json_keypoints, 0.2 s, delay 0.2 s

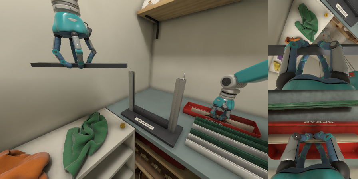R 484 -573 31, 2 0 -100, 98 -18 2, 11, tips 0 -14 122, 14 0 123, 0 11 122, -11 0 122. L 495 94 337, 0 -1 -100, 44 -90 1, 37, tips 0 25 122, 25 0 122, 0 -25 122, -24 0 122. Base. Head -12 21. Camera 168 -19 364, 91 -19 -36, -20 -98 0
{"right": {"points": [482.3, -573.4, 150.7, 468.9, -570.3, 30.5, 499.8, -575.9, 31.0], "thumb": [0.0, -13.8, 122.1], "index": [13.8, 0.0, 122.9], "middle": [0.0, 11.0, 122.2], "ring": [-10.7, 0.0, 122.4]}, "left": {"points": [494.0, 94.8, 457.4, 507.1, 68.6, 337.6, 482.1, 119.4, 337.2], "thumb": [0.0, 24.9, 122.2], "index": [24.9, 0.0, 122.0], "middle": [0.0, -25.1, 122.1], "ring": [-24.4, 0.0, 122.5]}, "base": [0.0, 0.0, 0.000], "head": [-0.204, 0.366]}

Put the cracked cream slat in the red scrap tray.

{"right": {"points": [481.9, -573.0, 147.8, 474.2, -570.9, 27.6, 493.8, -574.5, 28.0], "thumb": [0.0, -2.9, 116.1], "index": [-4.2, -1.0, 111.8], "middle": [1.0, -5.0, 112.2], "ring": [5.3, -1.0, 112.4]}, "left": {"points": [493.9, 95.0, 458.1, 503.8, 75.5, 338.2, 485.3, 112.9, 337.9], "thumb": [0.0, 4.5, 111.9], "index": [-0.3, 8.0, 109.8], "middle": [-5.0, -1.1, 110.1], "ring": [5.6, 8.0, 105.5]}}
